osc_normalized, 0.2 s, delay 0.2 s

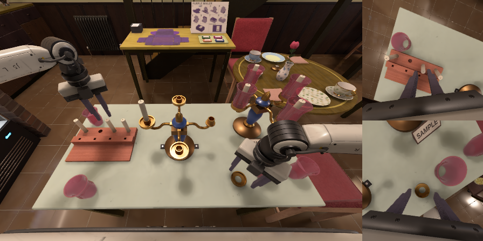R 302 -228 51, 0 0 -100, -70 -71 0, 76. L 522 330 141, 0 0 -100, 50 -87 0, 31. Base. Head 0 50. Camera 147 0 552, 64 0 -77, 0 -100 0

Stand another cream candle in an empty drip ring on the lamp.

[0.000, 0.000, 0.000, 0.000, 0.000, 0.000, -0.18, 0.000, -0.005, -0.145, 0.000, 0.000, 0.000, 0.51, 0.000, 0.000, 0.000, 0.000, 0.000]
